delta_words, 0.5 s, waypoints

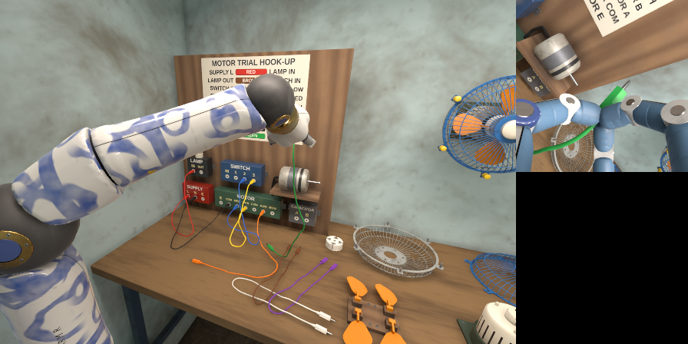R 94 97 570, 31 33 89, 87 -48 -12, 1, tips 0 -9 133, 6 3 130, -8 6 134. Base. Camera 547, 1 33 94, 100 -2 0

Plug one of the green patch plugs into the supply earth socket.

R right 12 up 111 near 19 tipaway 9 cw 2 tipright 3 close 1t500506496i496498497m508493493 B500500500
